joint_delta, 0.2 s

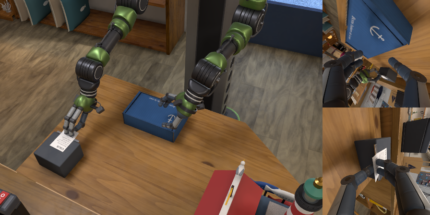R joints -2 22 58 -2 -60 4, 748 -209 81, 87 -3 -50, 50 -1 87, 0, tips 0 -8 144, 12 7 147, -12 7 146. L joints -5 4 92 12 -61 -128, 551 69 114, 3 -68 -73, 80 46 -39, 58, tips 0 37 145, 12 -38 146, -12 -38 146. Torso joints 781. Base. Camera 1255 443 1014, -59 -33 -73, -46 89 -2

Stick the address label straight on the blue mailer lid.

R500500498500499500500t500507497i500491497m500492497 L500500500500500500501t500502500i500501500m500501500 B500500500
